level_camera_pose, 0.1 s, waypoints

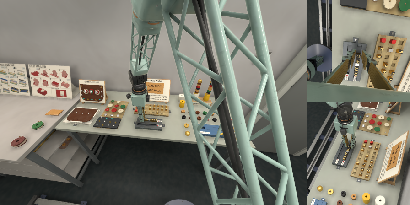R -88 609 543, 0 100 0, 11 0 99, 27. Camera 660, 0 65 76, 100 0 0
R478652386500600500511500599027

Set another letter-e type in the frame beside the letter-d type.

R478650386500600500510500599027
